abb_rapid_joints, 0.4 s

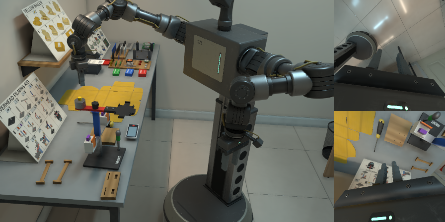R joints 117 28 -128 73 -73 30 139, 619 -340 298, 0 0 -100, 12 99 0, 15. L joints 131 64 -134 117 -77 13 -130, 420 461 257, 0 0 -100, 100 4 0, 42. Torso joints 772. Base. Camera 1160 1068 1002, -52 -69 -50, -81 58 4
T_ROB_R: MoveAbsJ [116.9,27.8,-128.2,73.2,-73.0,29.5,138.9], vmax, fine, tool0;
T_ROB_R: g_MoveTo 15.2;
T_ROB_L: MoveAbsJ [131.4,63.9,-134.0,117.0,-77.1,12.7,-129.9], vmax, fine, tool0;
T_ROB_L: g_MoveTo 41.8;
Set_torso [772.1];
Set_base [0.0,0.0,0.0];

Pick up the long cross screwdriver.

T_ROB_R: MoveAbsJ [116.9,28.0,-128.3,73.1,-72.9,29.6,138.6], vmax, fine, tool0;
T_ROB_L: MoveAbsJ [131.3,63.5,-133.8,117.2,-77.1,12.7,-129.3], vmax, fine, tool0;
Set_base [0.0,0.0,-3.1];
